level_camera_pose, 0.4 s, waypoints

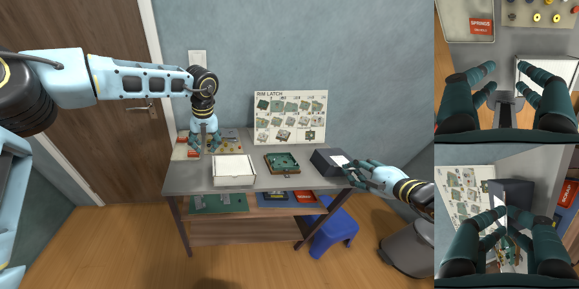R 450 359 335, -4 44 90, 2 90 -44, 0, tips 19 -7 130, 19 5 131, -19 5 131, -19 -7 131. L -41 312 402, 0 99 14, 100 0 5, 31, tips 19 23 131, 19 -24 131, -19 -23 131, -19 23 131. Base. Camera 429, 0 61 80, 100 0 0
R612590334496544590502590456000t500500500i500500500m500500500r500500500 L490578351500599514600500505031t500500500i500500500m500500500r500500500 B500500500

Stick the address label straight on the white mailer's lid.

R612574329495543590502590457000t500507497i500488495m500488494r500513494 L490578351500599514600500505032t500501500i500499500m500499500r500501500
